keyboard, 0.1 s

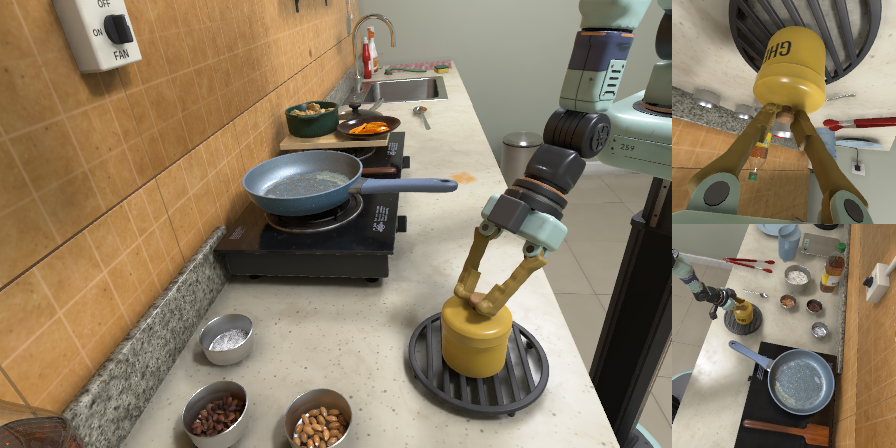R 139 340 391, -56 76 -33, 51 0 -86, 19. Camera 1310, -5 49 87, 99 10 0

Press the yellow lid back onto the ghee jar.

> x19
